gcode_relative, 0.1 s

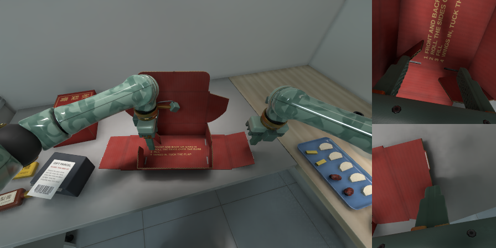R 494 -249 66, 11 8 -99, 1 -100 -8, 0. L 498 117 85, 1 1 -100, -100 0 -1, 70. Base. Head 0 48. Camera 146 -1 547, 67 0 -74, 0 -100 0

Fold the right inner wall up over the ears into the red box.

T1 G91 G1 X0.3 Y-5.6 Z-12.2 A0.2 B0.0 C-0.1 S0.3
T2 G91 G1 X-2.6 Y2.6 Z1.8 A-0.2 B1.1 C0.2 S74.6
